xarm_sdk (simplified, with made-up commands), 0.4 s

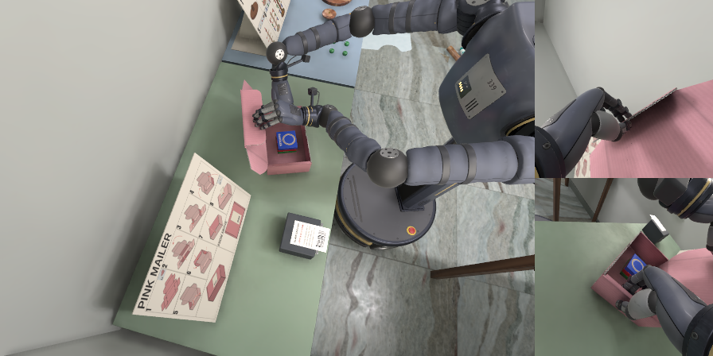R 583 -190 50, 0 0 -100, -18 98 0, 4, tips 15 38 124, 20 57 125, 4 56 125, -12 54 122, -28 54 109. L 689 -57 207, 88 5 -47, -47 -2 -88, 2, tips 16 -40 123, 23 -57 127, 4 -58 127, -13 -55 123, -28 -50 109. Base. Camera 696 470 973, -3 -38 -92, -100 6 1
right.set_servo_cartesian([582.6, -189.6, 50.0, -179.9, -0.2, -169.9])
right.set_gripper_position(34)
right.move_thumb(15.3, 37.7, 124.0)
right.move_index(20.4, 57.5, 125.0)
right.move_middle(4.0, 55.7, 125.4)
right.move_ring(-12.4, 53.7, 121.8)
right.move_little(-27.8, 53.6, 109.1)
left.set_servo_cartesian([688.9, -57.1, 207.3, -117.9, 0.5, -86.9])
left.set_gripper_position(18)
left.move_thumb(16.0, -40.2, 123.2)
left.move_index(22.7, -56.7, 126.7)
left.move_middle(4.1, -57.7, 126.5)
left.move_ring(-13.5, -55.2, 123.3)
left.move_little(-27.6, -50.2, 109.0)
base.move(0.0, 0.0, 0.0)

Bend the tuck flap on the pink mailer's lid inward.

right.set_servo_cartesian([584.2, -190.0, 50.4, -179.9, -0.2, -170.0])
right.set_gripper_position(0)
right.move_thumb(18.2, 61.1, 113.5)
right.move_index(20.0, 44.5, 120.0)
right.move_middle(4.5, 48.0, 121.5)
right.move_ring(-12.4, 48.7, 119.8)
right.move_little(-27.6, 54.4, 109.0)
left.set_servo_cartesian([671.5, -57.8, 211.5, -126.0, 0.1, -87.0])
left.set_gripper_position(0)
left.move_thumb(17.9, -61.9, 113.3)
left.move_index(20.1, -39.1, 119.4)
left.move_middle(4.6, -46.4, 122.4)
left.move_ring(-12.1, -46.8, 120.4)
left.move_little(-27.5, -50.1, 109.0)
